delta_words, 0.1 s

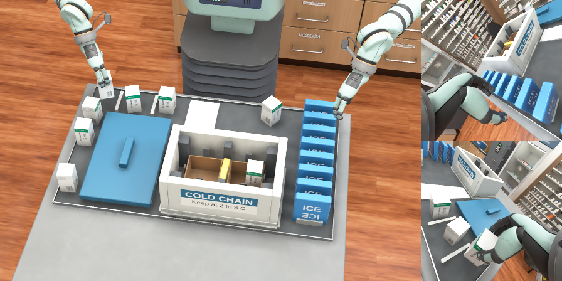R -310 1447 1466, 17 98 4, 25 0 -97, 37, tips 13 13 105, 18 62 106, 4 63 105. L 355 1378 1279, 0 100 1, 55 0 83, 48, tips 13 -9 105, 18 -69 106, 4 -70 106. Base. Camera 1579, 0 76 65, 100 0 0

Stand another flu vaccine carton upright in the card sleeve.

R right 16 up 46 near 13 cw 1 close 15t501512498i500492499m500496499 L right 0t500500500i500500500m500500500 B500500500
